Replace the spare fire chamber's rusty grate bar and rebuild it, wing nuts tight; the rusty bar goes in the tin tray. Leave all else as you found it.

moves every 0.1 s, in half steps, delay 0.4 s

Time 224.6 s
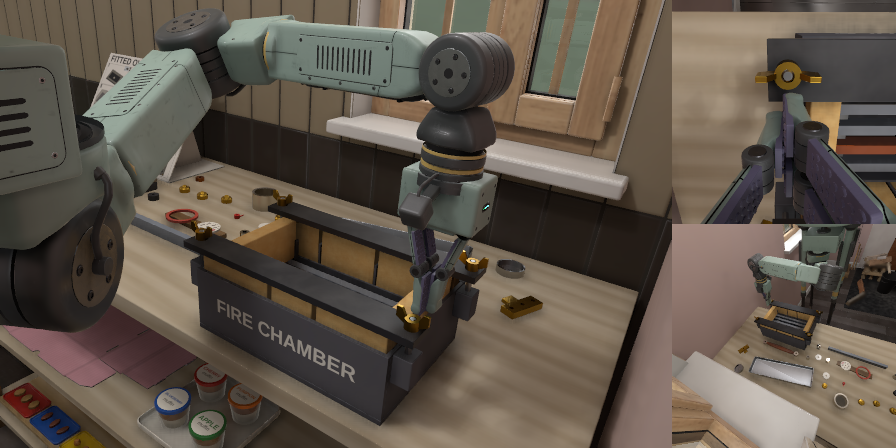C524 R530577375500600500418500558000e457521427

R462500459500500500500
R481498447
R497498439e551512496
R521500443e571516492
R541502456
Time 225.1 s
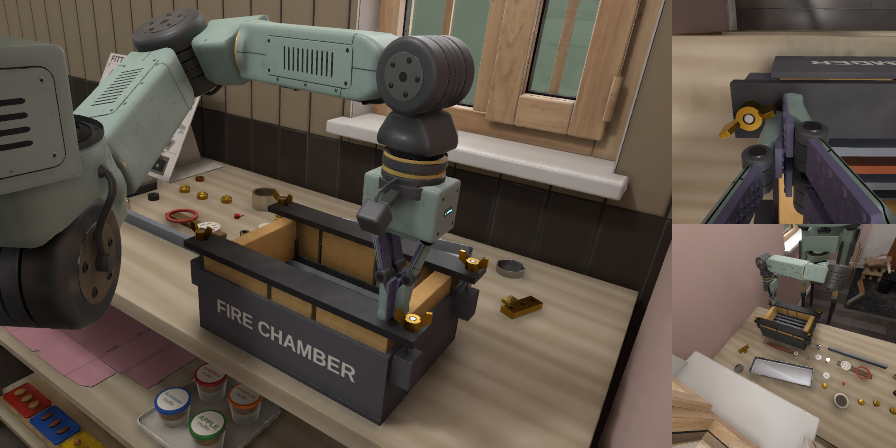C524 R520577372500600500418500558000e449522429

R549500489
R549498518
R539500540
R534500543
R519500529
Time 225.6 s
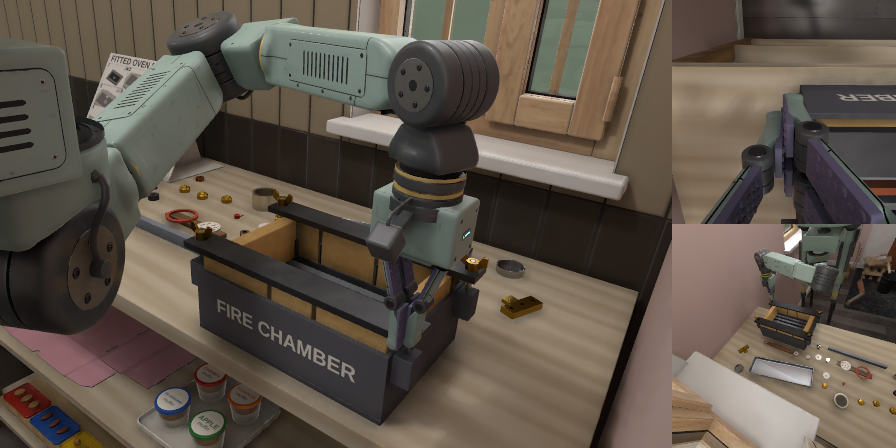C524 R524577360500600500418500558000e461522427

hold
hold
R500500500
R502500504
R509500522
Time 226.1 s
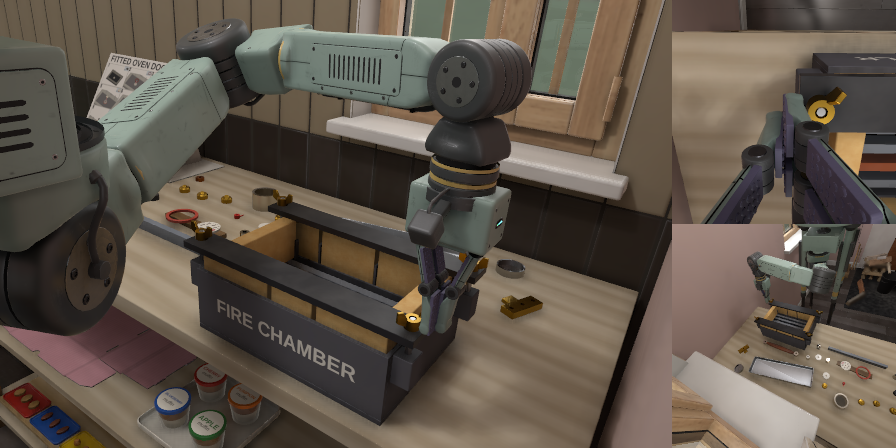C524 R532577367500600500418500558000e464524426

R511500541
R490500546
R462500538
R442498514
R439498492
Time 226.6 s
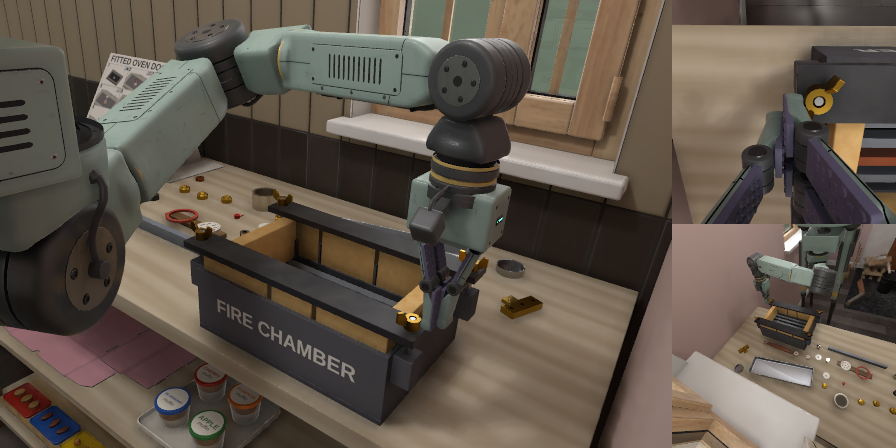C524 R533577370500600500418500558000e463524427

R448500470
R462500459
R481500447
R495500438
R521498440
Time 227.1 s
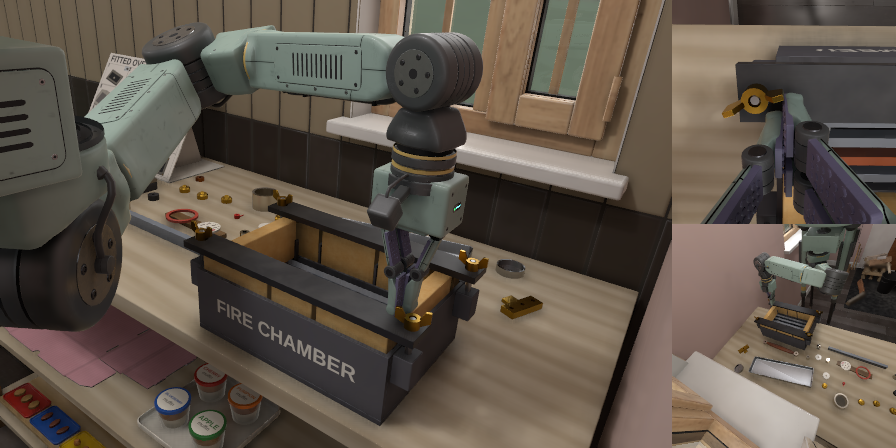C524 R522577374501600500418500558000e452526430

R541498456
R548500490
R547500520
R541500538
R537500546
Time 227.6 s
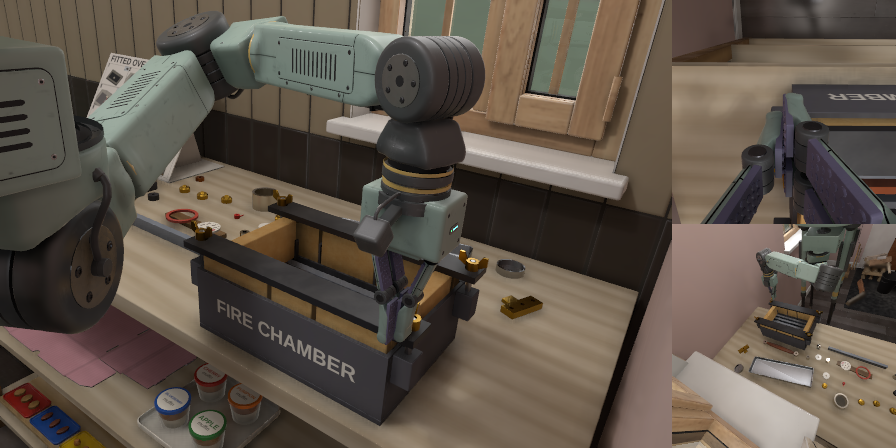C524 R521577361500600500418500558000e458522427

R527500550
R517500552
R490500548
R463500536
R442498514
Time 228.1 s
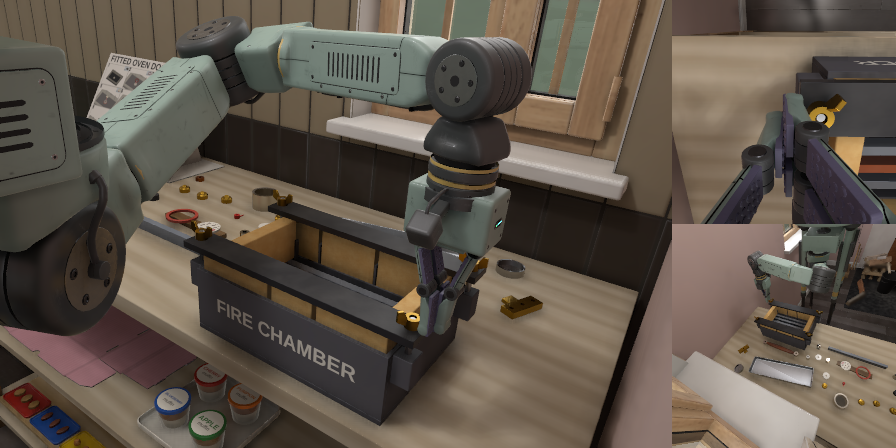C524 R532577367500600500418500558000e464523426

R437498491
R448500470
R462500459e493486496
R481500447e518478490
R495500438
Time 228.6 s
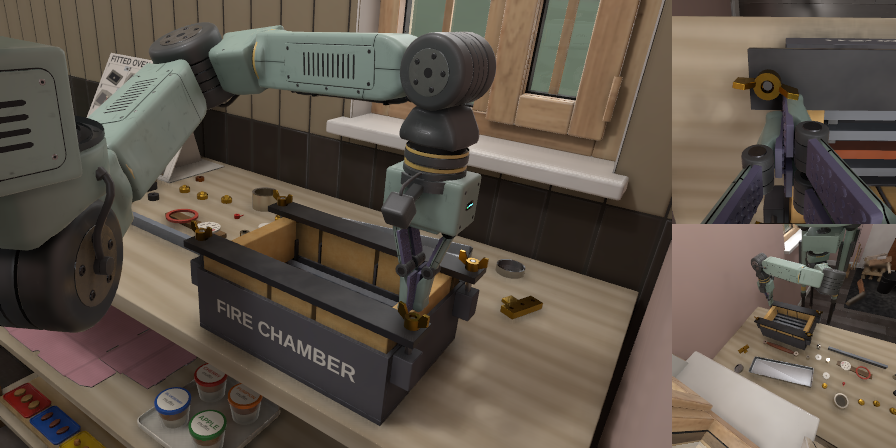C524 R525576376501600500418501558000e454525429

R521500443
R541500456
R549498489
R549498518
R542500540
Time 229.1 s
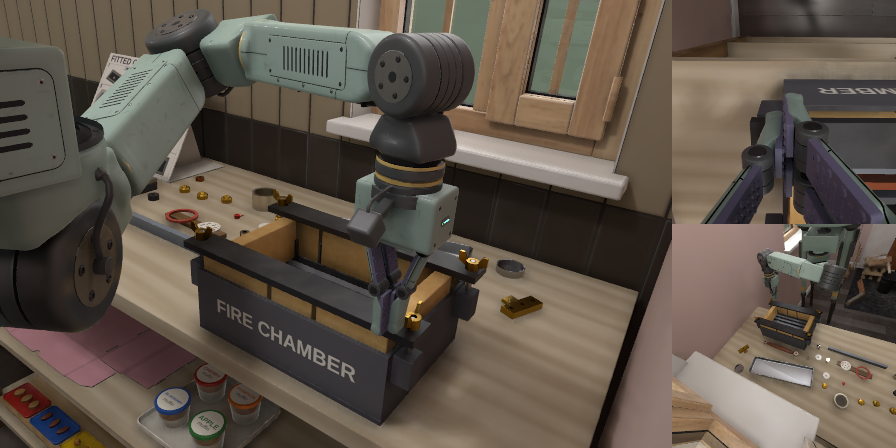C524 R519576364500600500418500558000e454522428

R535500547
R528500552
R519500553
R490500548
R462500538
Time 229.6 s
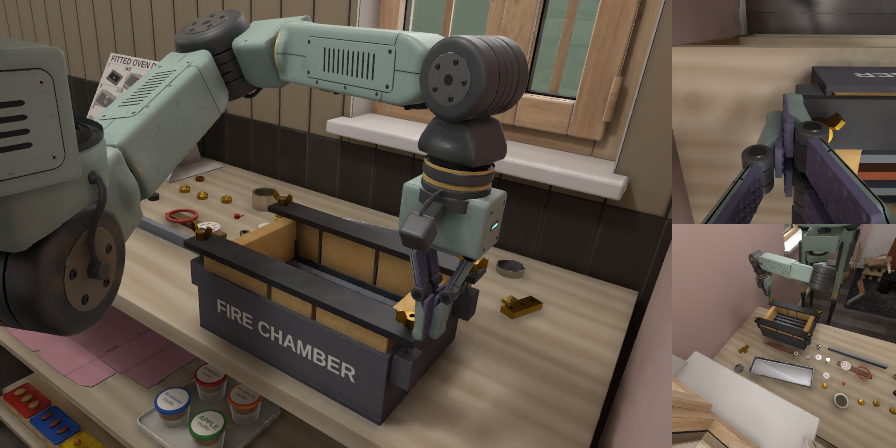C524 R530576365500600500418500558000e464521425

R442500514
R439500492
R447500469
R462500462
R479498458
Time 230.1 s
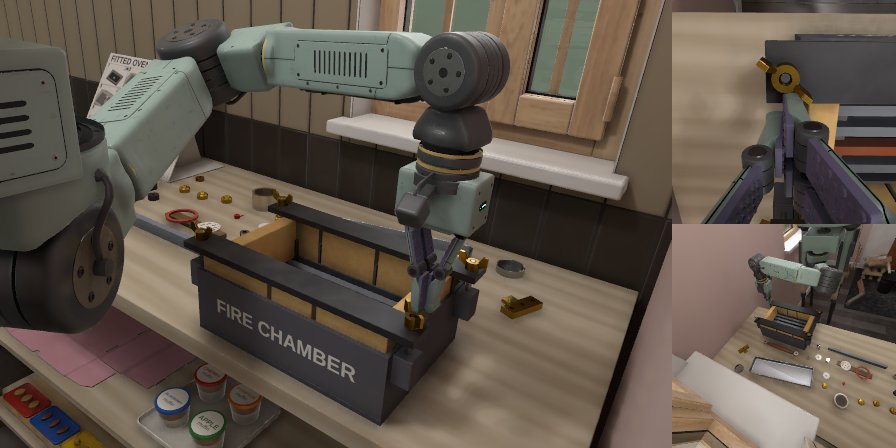C524 R528576376500600500418500557000e457524428

R493494463
R499478477
R501466496500500500532
R513468510
R529478513
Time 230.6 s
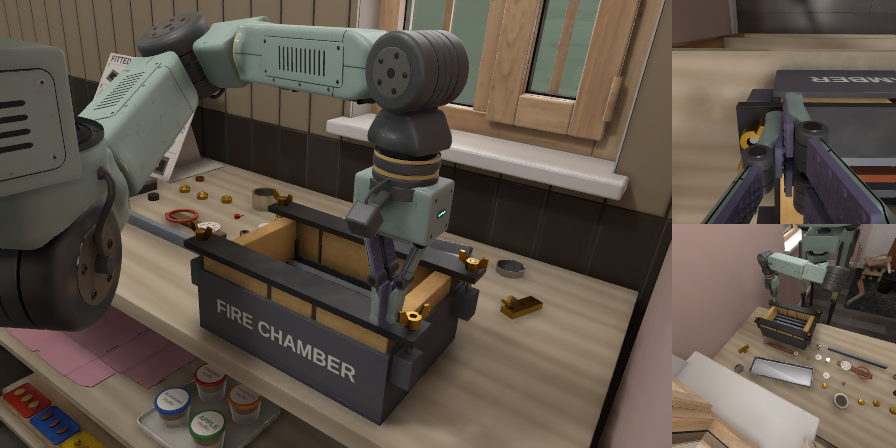C524 R518576368500600500418500558000e451523429

R534494510
R530504506
R516504504
R507502501
hold
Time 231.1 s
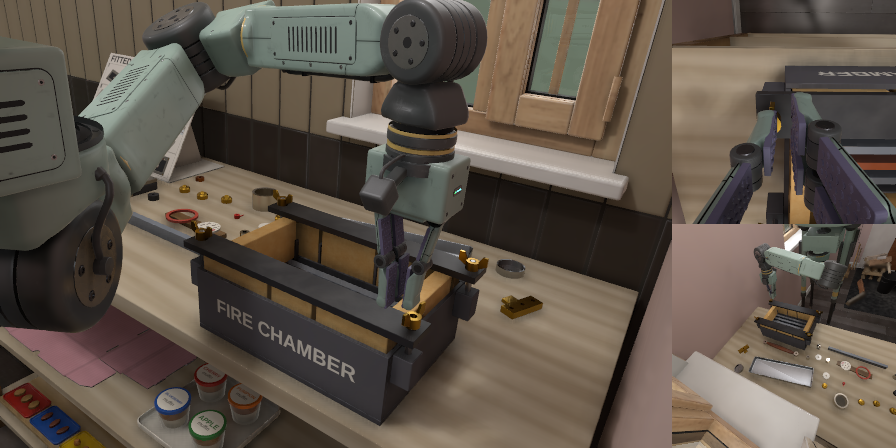C524 R522569368500600500418500558014e454520427

hold
R500502500500506500500
R500504500499510501500
R500514500499516501500
R500522500500518500500
R500526500
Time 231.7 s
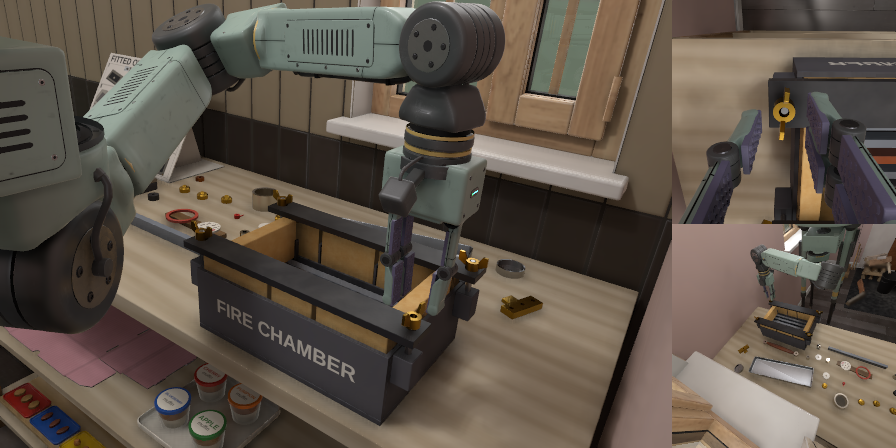C524 R525570369500600500418500558032e457520427

R500524500e500508503
R499514499e497498500
R500506500
R500500500
R500500500500500500468
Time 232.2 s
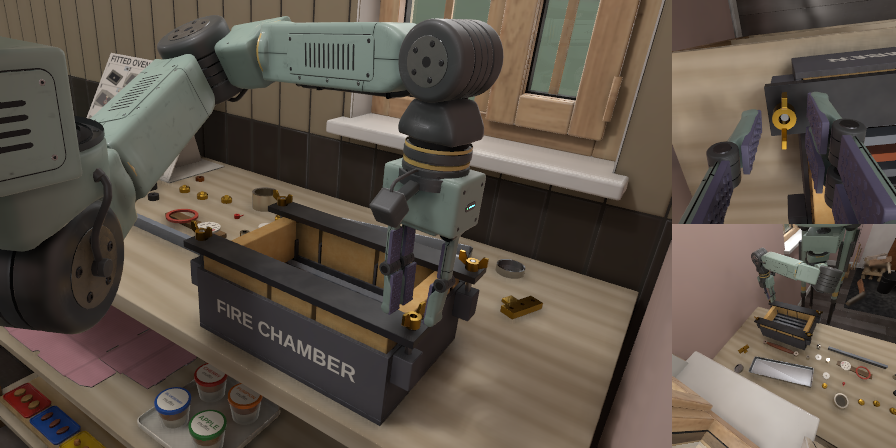C524 R525574369500600500426500567032e458524428

hold
hold
hold
hold
hold
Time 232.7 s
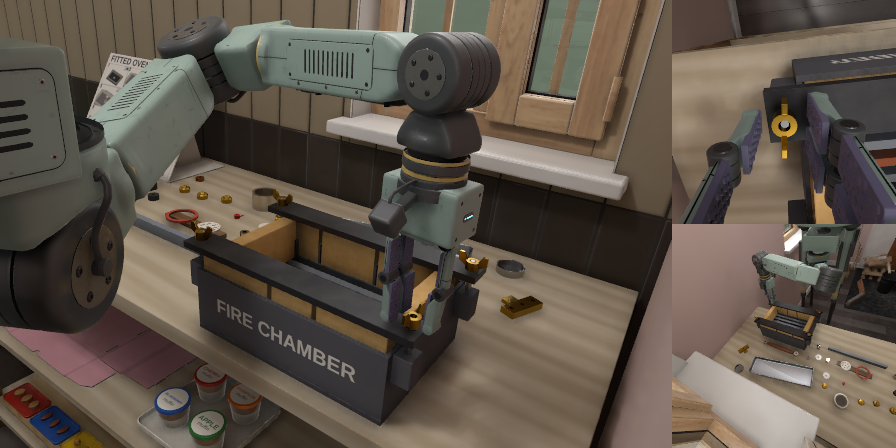C524 R525576369500600500425500567032e457523428

hold
hold
hold
hold
R500484500
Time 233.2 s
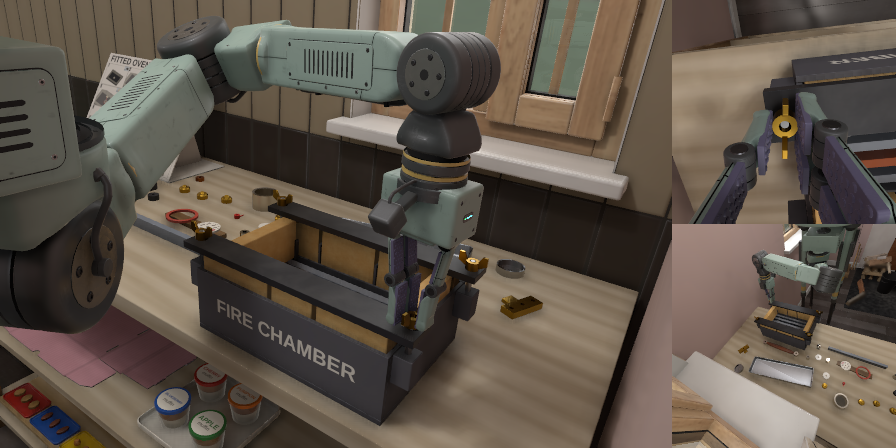C524 R525576368500600500425500567016e457523428

R501468501
R512448508
R526440516500498500500
R548460528500496500500
R565490539500496500500
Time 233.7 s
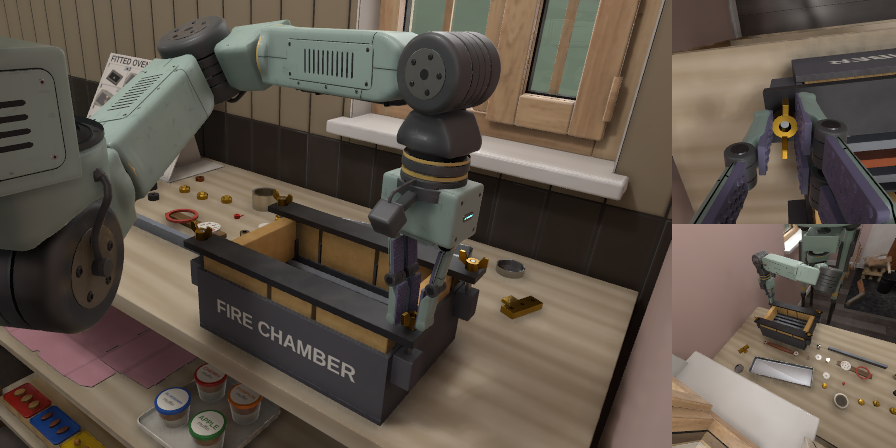C524 R525575368500600500425500567015e457523428

R581524549500494500500
R591546555
R595558559501494499500
R595560559501494499500
R594560558501494499500
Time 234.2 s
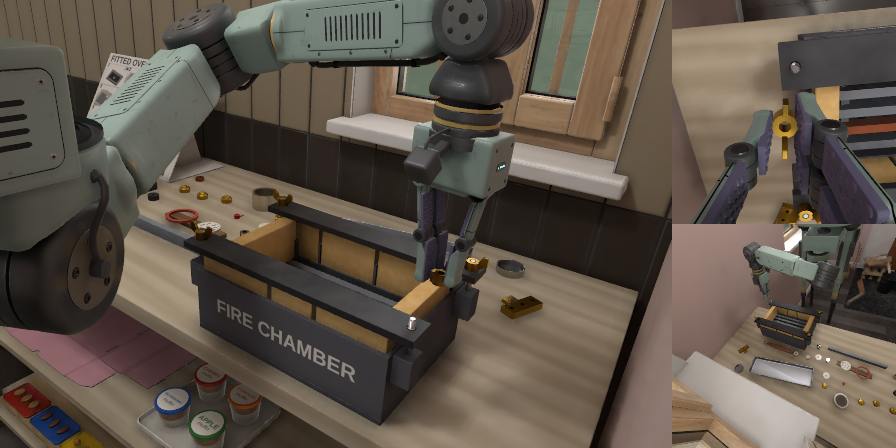C524 R534565374500600500424500565015e461520426

R594560558503494497500
R582562550503494497500
R565568539
R538586524500496497500
R516600509
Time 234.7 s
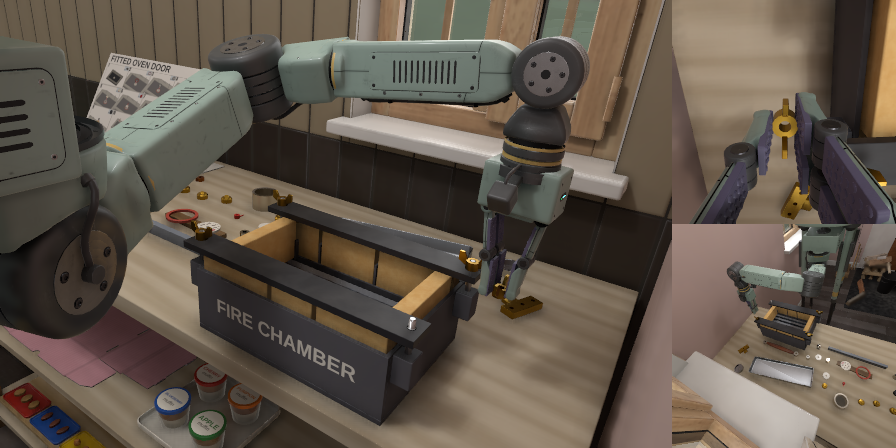C524 R557578389499600499421499561015e475528424

R503598503
R500580500
R499554499
R499534499
hold
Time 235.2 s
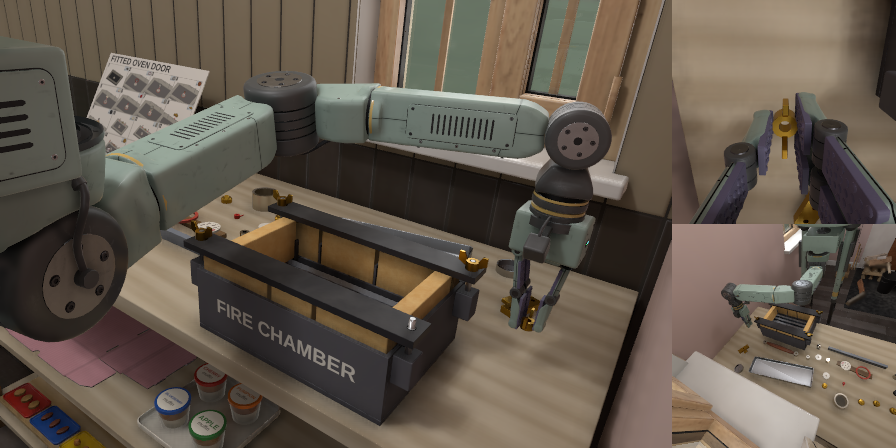C524 R571597397500600499419500558015e484539422

R500504500
hold
hold
R500502500500500500512
hold
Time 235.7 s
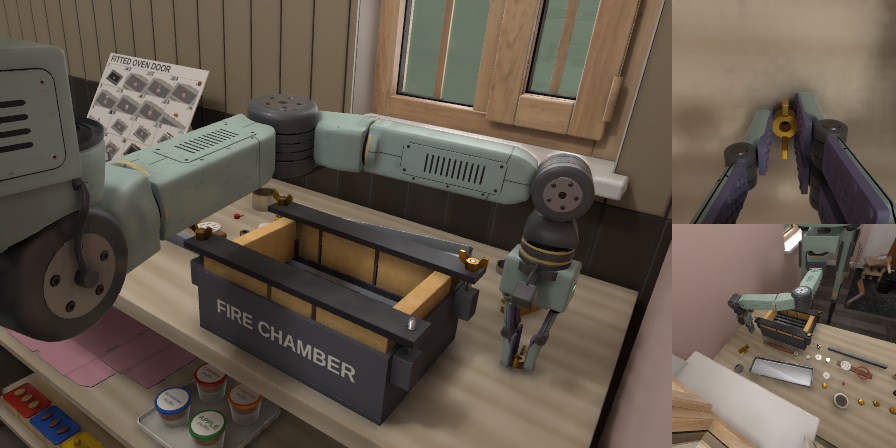C524 R570610397500600499419500558016e484545423

hold
hold
hold
hold
R500482500
R500462500
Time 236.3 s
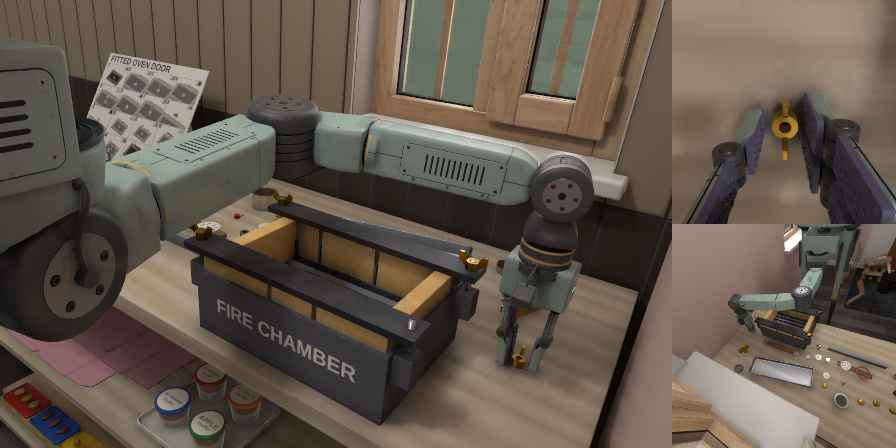C524 R570611397500600499419500558028e484545423

R500426500
R500398500
R500378500
R499372501501500501473
R492380509
R481394518
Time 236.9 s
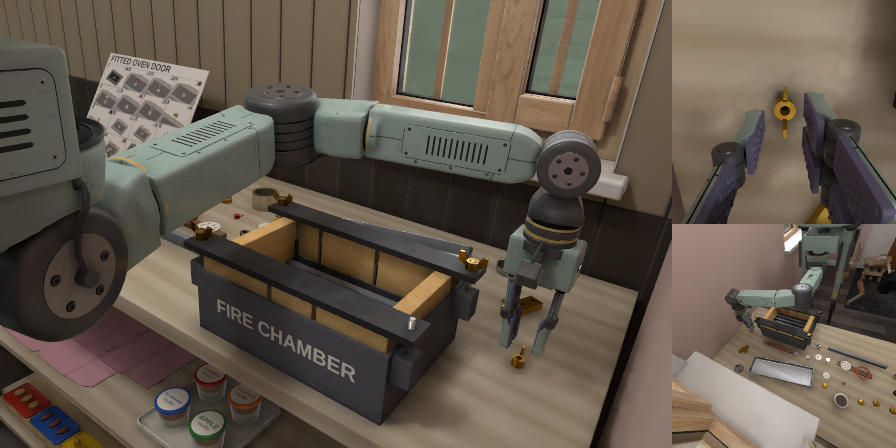C524 R570600397500600499419501558028e483541423

R464408535
R455428545
R446466554
R448508552
R462534538
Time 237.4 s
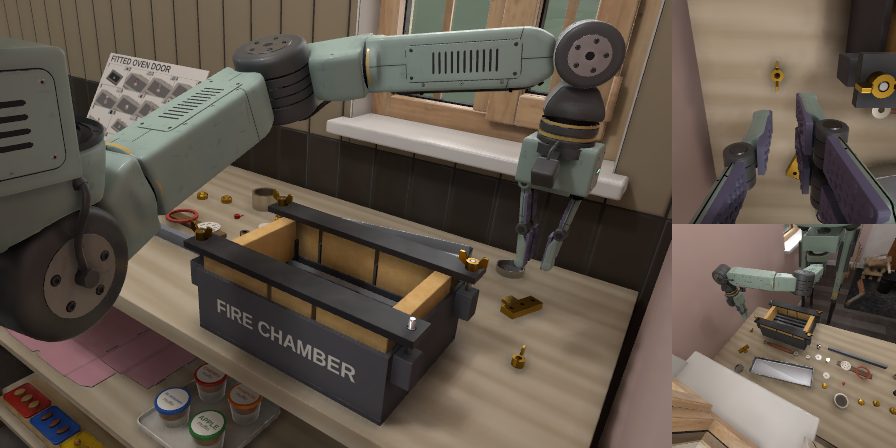C524 R568570399500600500419500558013e482526420

R482536519
R493526504
R499512501
hold
hold
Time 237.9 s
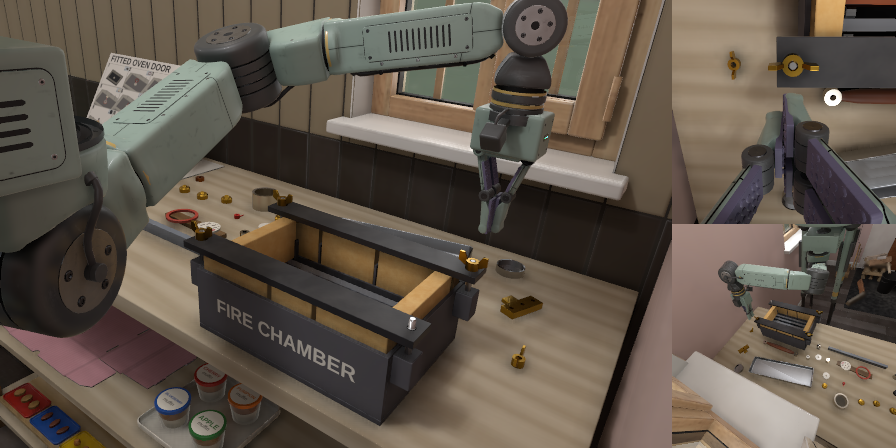C524 R556567411500600500419500558000e469524425

R500514500
R500528500
R500538500
R499536501
R490522505
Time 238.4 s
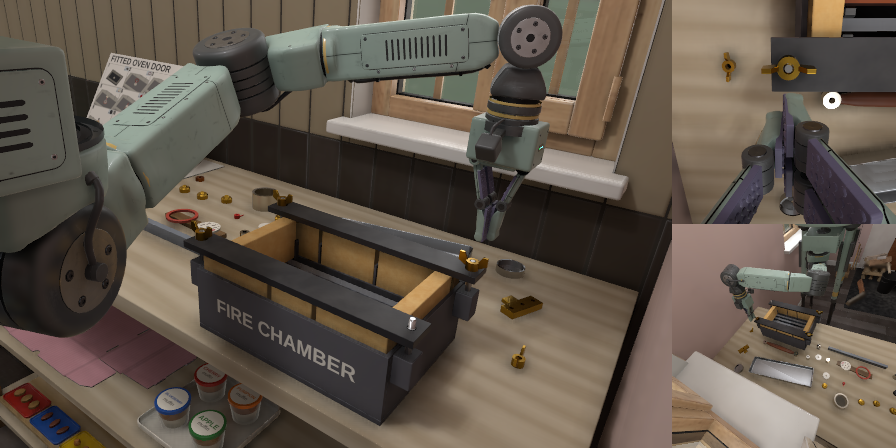C524 R556570411500600500419500558000e469526426

R479508508
R462498500
R449498487
R450500472
R461500457
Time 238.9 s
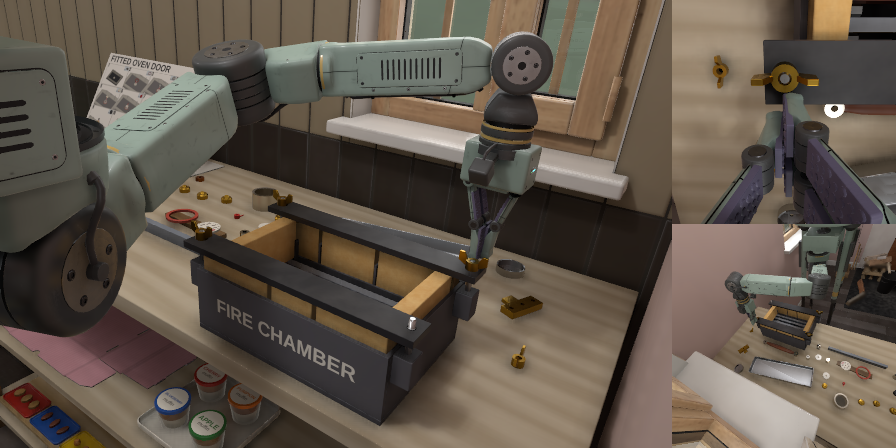C524 R555577412500600500419500558000e467529427

R480498448
R497500439
R521500443
R540500455
R549498489
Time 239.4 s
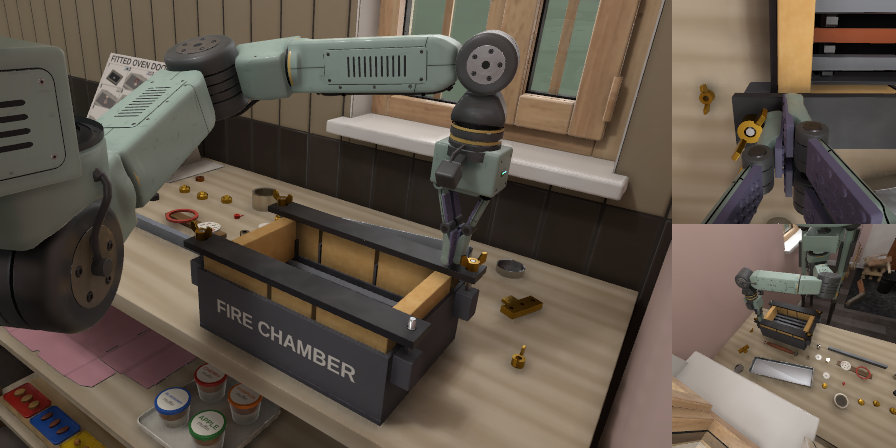C524 R544577406500600500419500558000e458529430

R549500518
R542500540499500499500
R534500543
R521500531
hold
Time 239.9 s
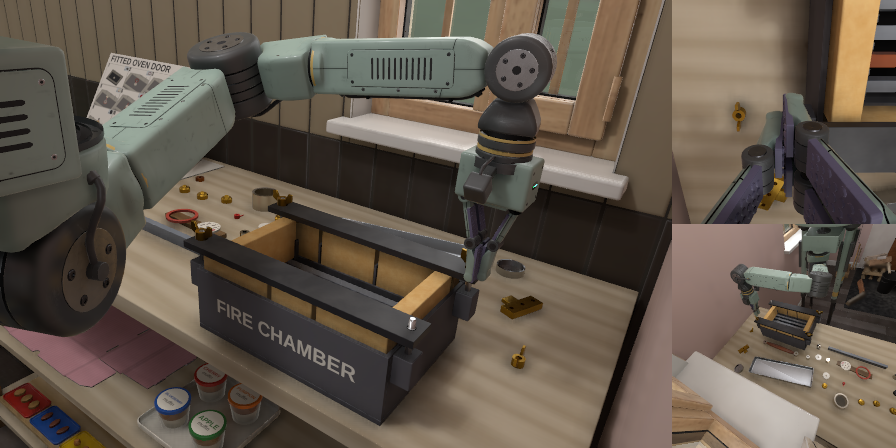C524 R551577396499600500419499558000e466527427

hold
hold
R508500521
R513500542
R490500548
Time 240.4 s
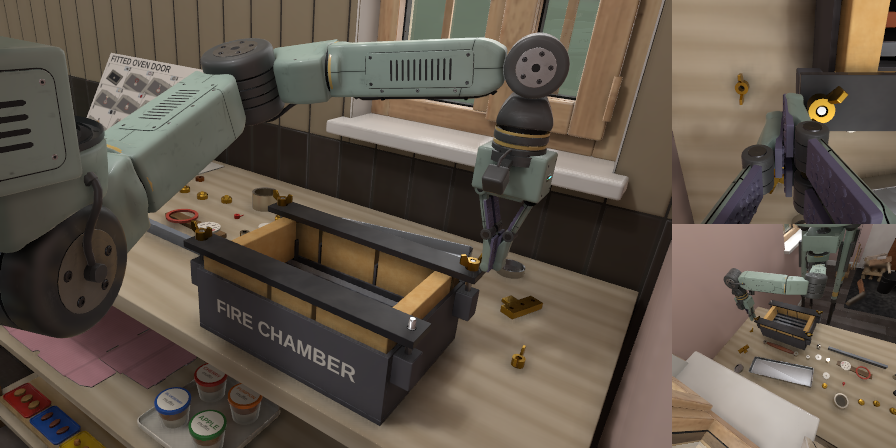C524 R557577403500600499419500558000e471529426

R463500539
R441498516
R438500493
R447500472
R462500459
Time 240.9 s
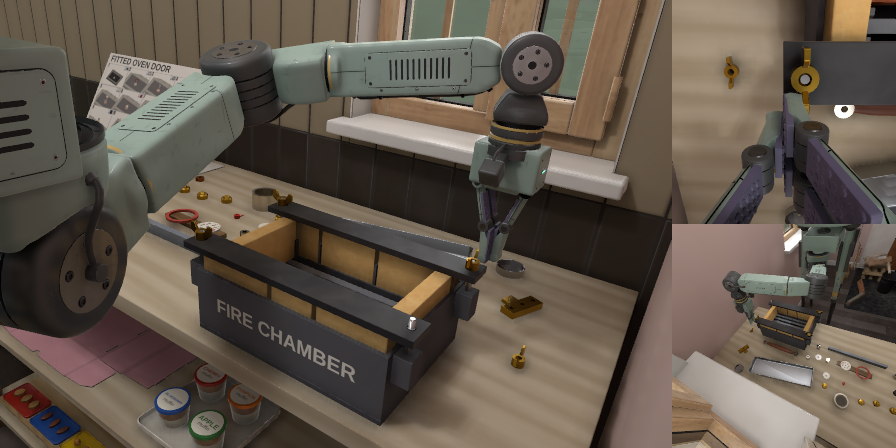C524 R557577410500600499419500558000e470529426

R480498445
R495500438
R522498441
R543500458
R549500489
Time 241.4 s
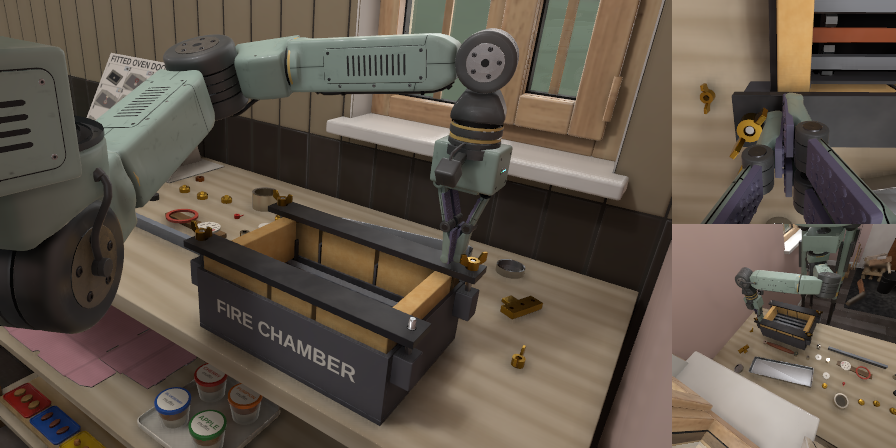C524 R544577406500600500419500558000e458529430

R547500520
R539500540
R534500546
R527500550
R518500550
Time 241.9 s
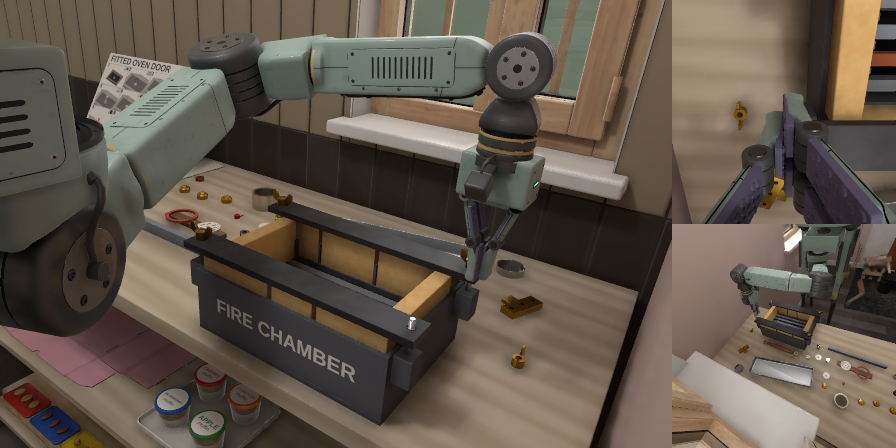C524 R552576396500600500419500558000e466527427

R490500546
R462500538
R443498517
R438498493
R448500470
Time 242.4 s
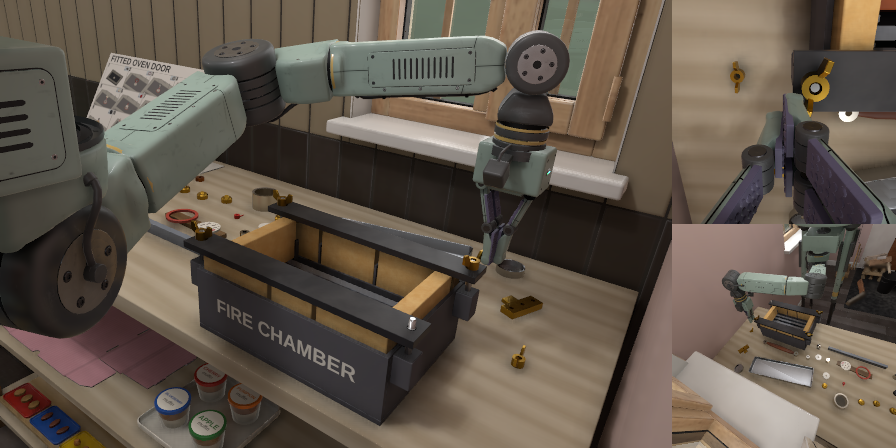C524 R558576408500600499419500558000e471529426

R461500457e472490504
R480500448e494486497
R495498438
R522498441
R541500456
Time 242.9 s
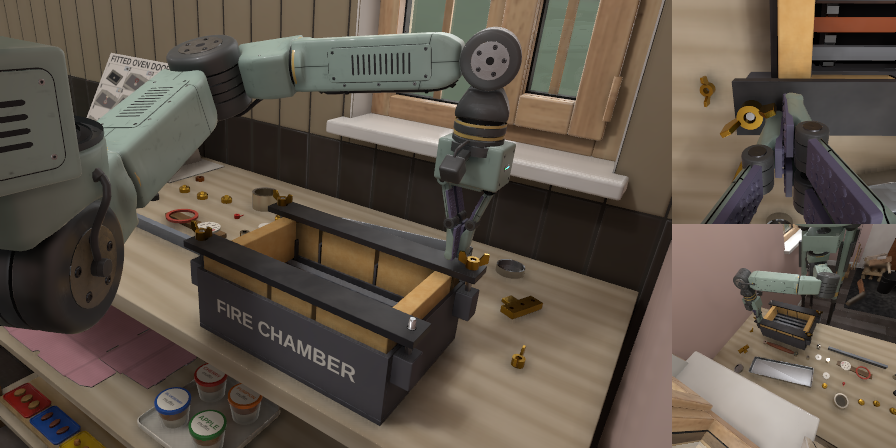C524 R546576408501600500419501558000e459529429

R548500490
R549500518
R541500538
R534500546
R527500550
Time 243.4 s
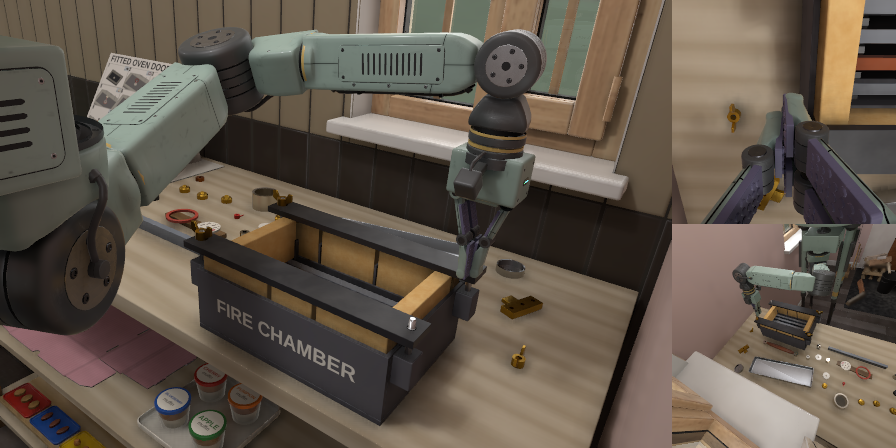C524 R549576396500600500419500558000e463526427

R518500550
R491500547
R463500539
R443500517
R436500495
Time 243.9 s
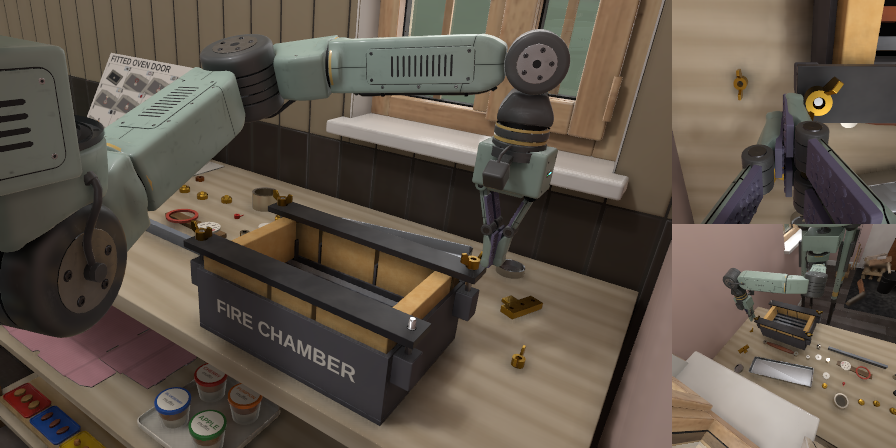C524 R558576406500600499419500558000e470527426

R445500471
R461498460
R480498457
R493494463
R498480479
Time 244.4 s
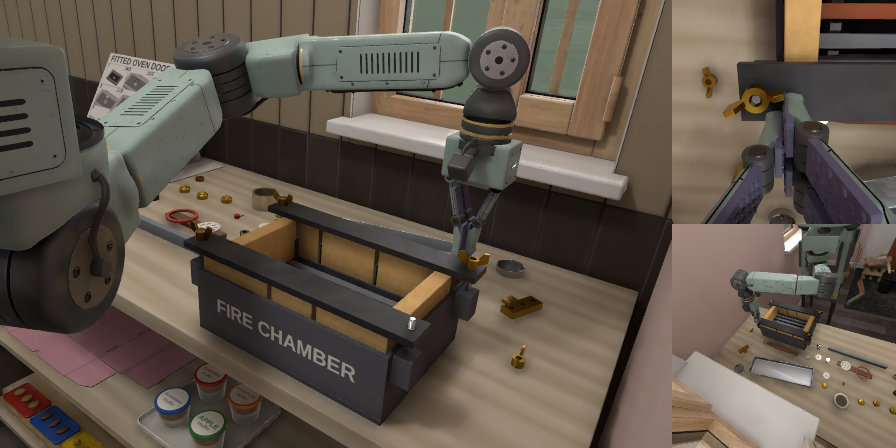C524 R547576410500600500419500558000e461528429

R501466496500500500532
R514466508
R529478513
R534494510
R530504506
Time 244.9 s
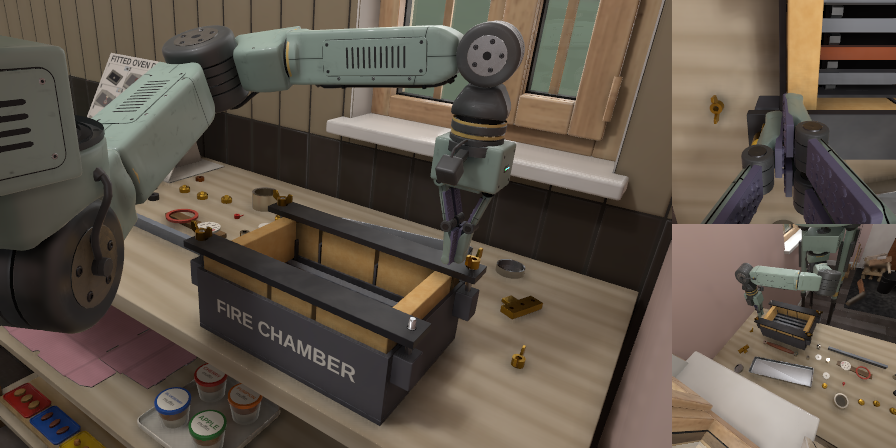C524 R544573402500600500419500558000e458526429

hold
R506502500500500500500
hold
hold
R500502500500506500500
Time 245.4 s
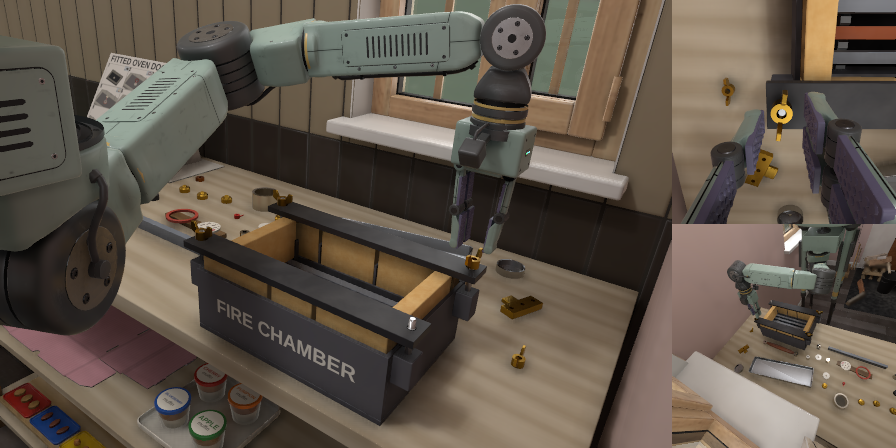C524 R550570404500600500419500558032e463524427

R500504500500512500500
R500514500500516500500
R500522500500518500500
R499528501500512500500
R500524500
R500516500
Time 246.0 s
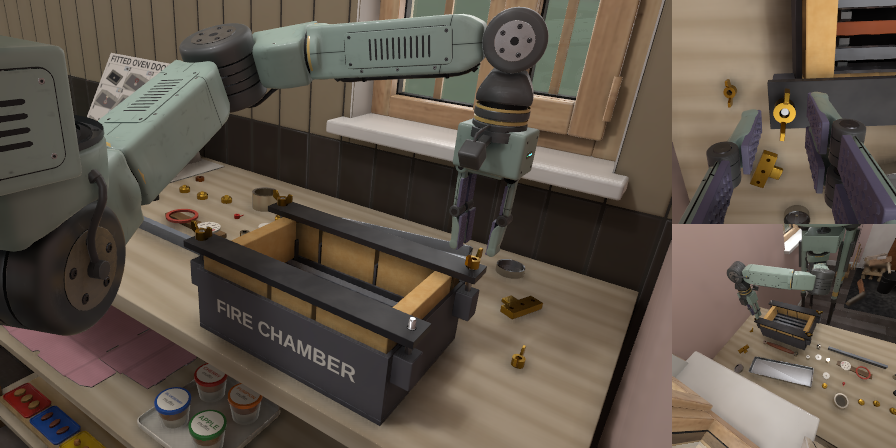C524 R550571404500600500422500562032e464525427

hold
hold
R500498500500500500468
hold
hold
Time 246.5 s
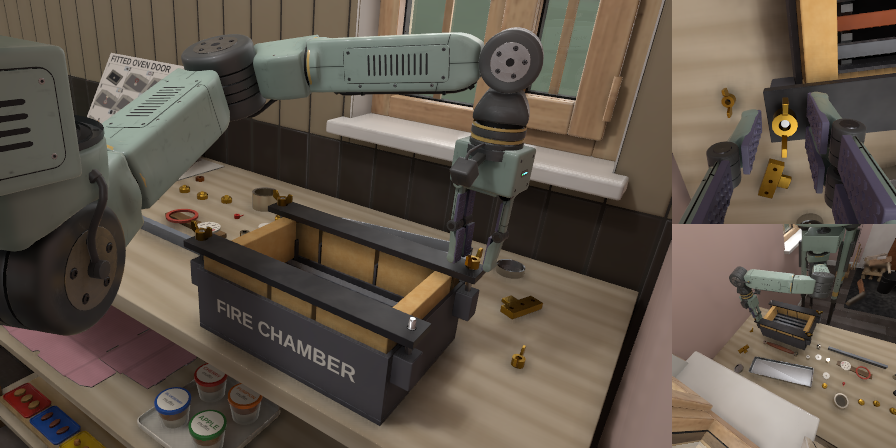C524 R550576404500600500426500567032e464528428

hold
hold
hold
hold
hold
hold
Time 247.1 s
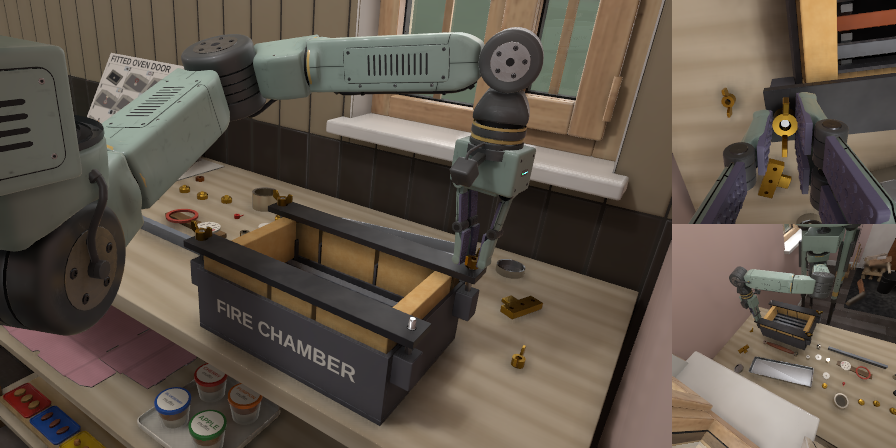C524 R550576404500600500426500567016e464528428

hold
R500482500
R503464500
R518444501500498500500
R540440504500496500500
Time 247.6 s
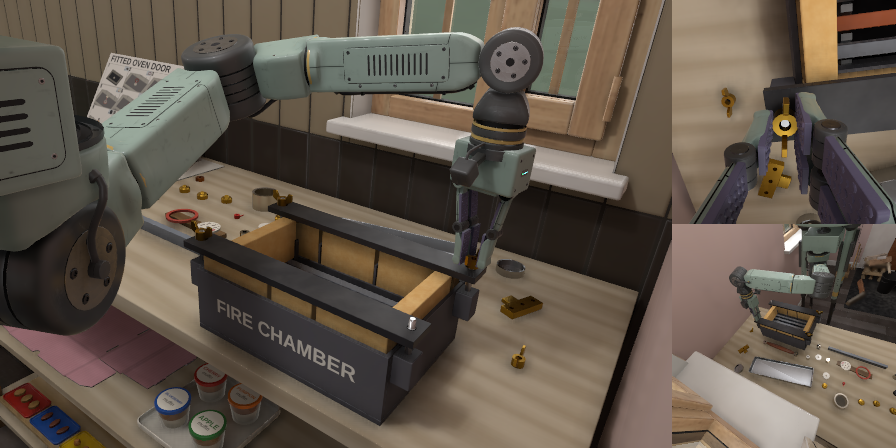C524 R550576404500600500426500567015e464528428

R564466508500494500500
R579510509500492500500
R589556510501492499500
R594584511501492499500
R588596512501492499500
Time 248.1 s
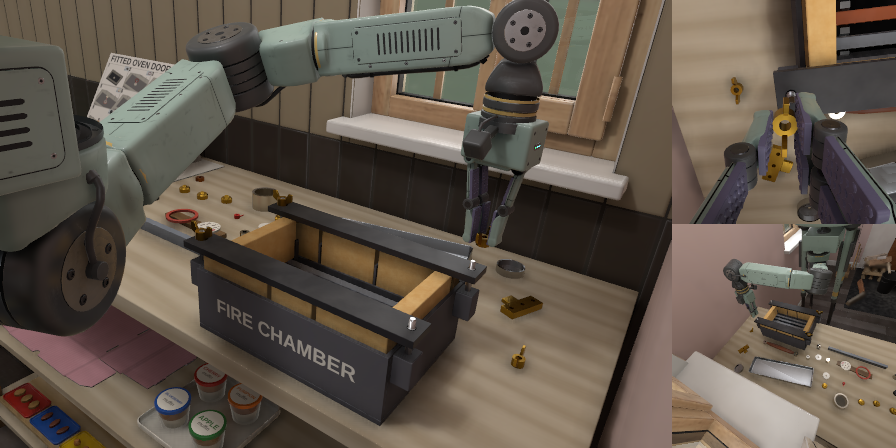C524 R554566405500600500425500566015e468524425

R578598510501490499500
R553610506
R524618504
R506614503
R499592501501498499500
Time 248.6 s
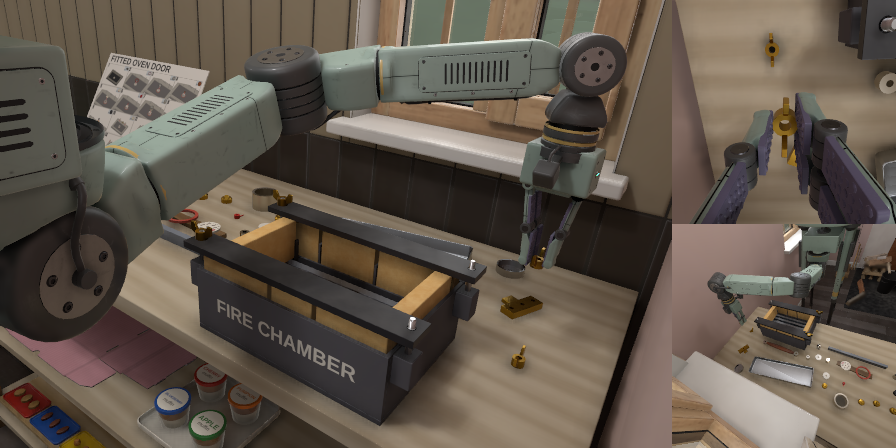C524 R576578408499600499421500561015e487530418

R499564499
R499540499
R500518500
hold
hold
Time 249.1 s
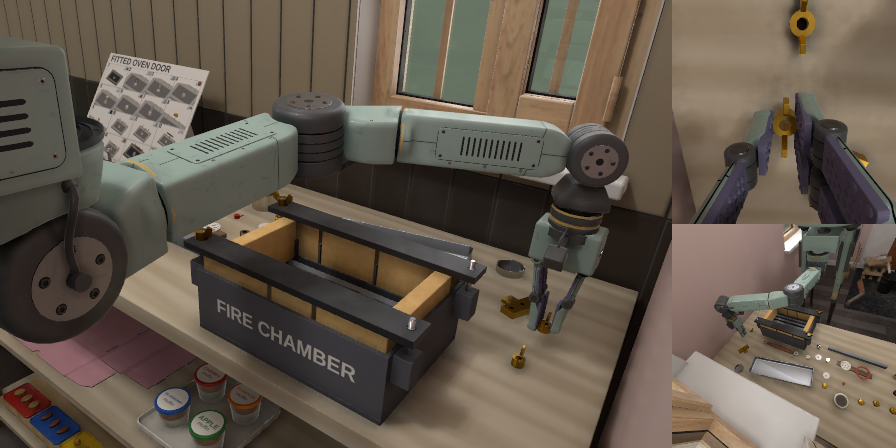C524 R583605409500600500419500558015e493544417

hold
R499502501500500500512
hold
R500502500
hold
hold
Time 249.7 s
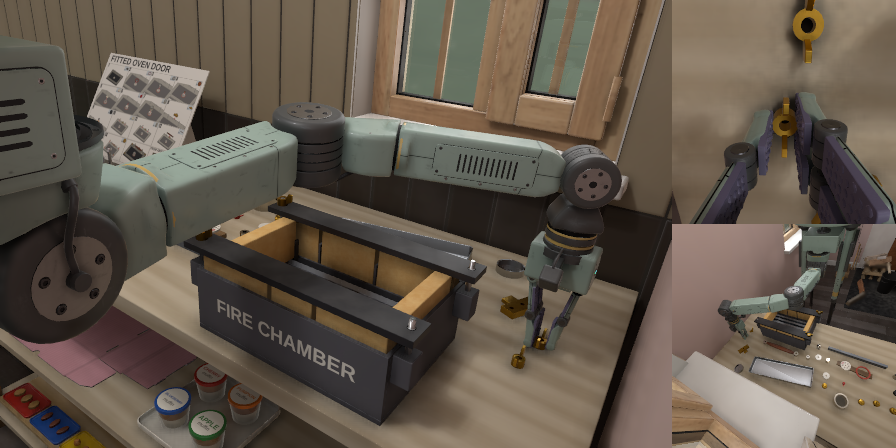C524 R583610408500600500419500558015e493546418

hold
R500482500
R500462500
R500428500
R496408502500500500473
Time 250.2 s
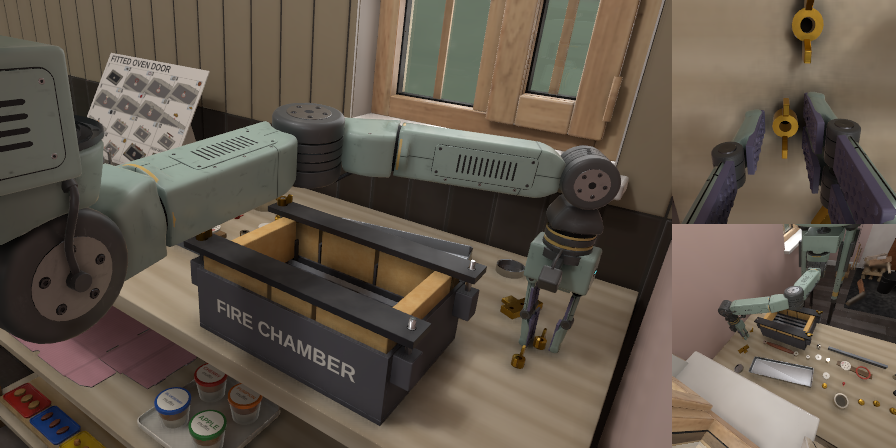C524 R582611408500600500419500558027e493546418

R476408513
R453428527
R422446545
R403458554
R390464561
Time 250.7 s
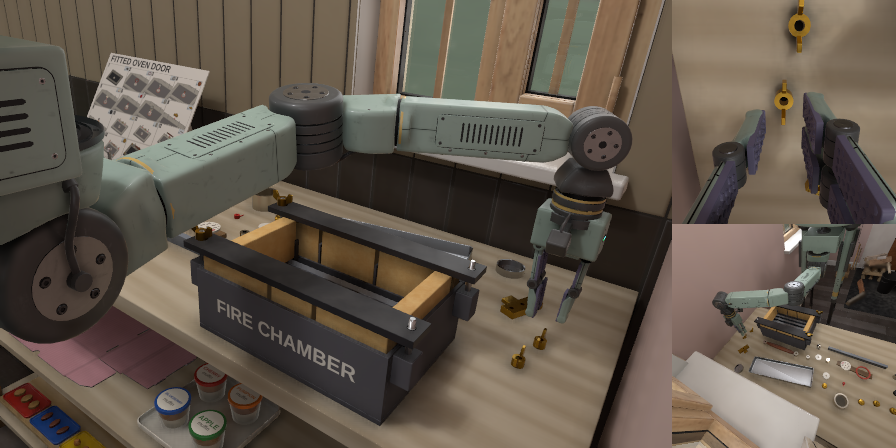C524 R582595409500600500419500558024e492540417

R387464561
R384464561499500501500
R387464561
R386466563
R387466561
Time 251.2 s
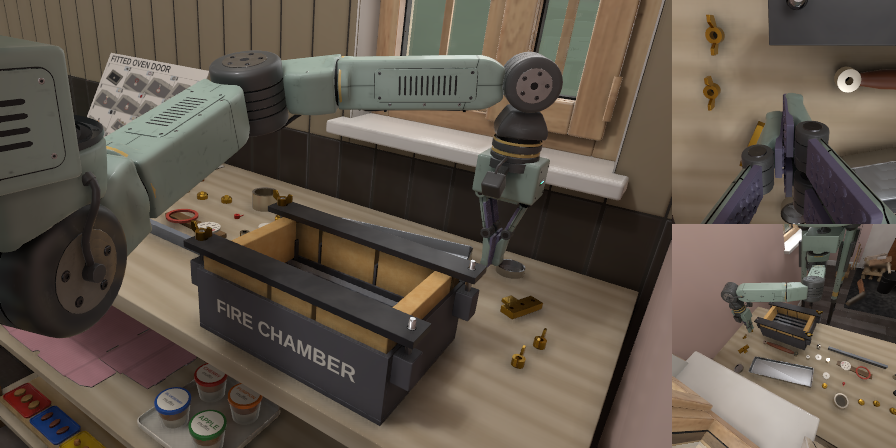C524 R560583421501600501419500558000e473532426

R386464563
R386462563
R386464563
R386464563
R389464560
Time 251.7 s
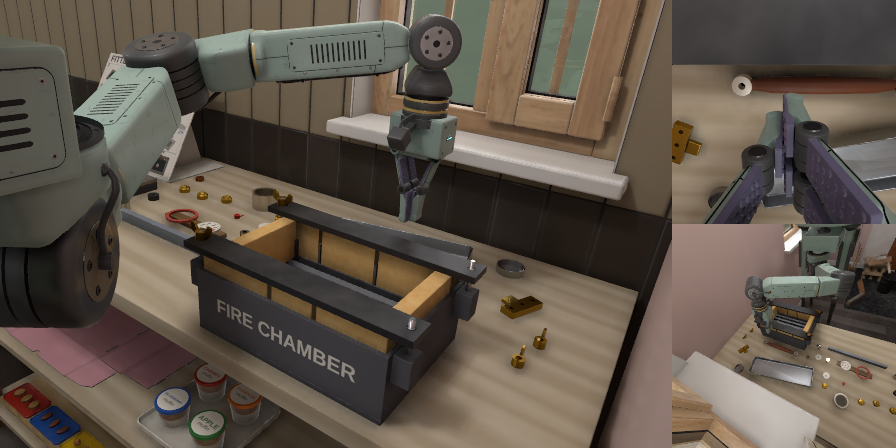C524 R531573436501600500419500558000e444529431

R393470558
R404492552
R425516542e449506485
R453534527e460498484
R476536513e477488487
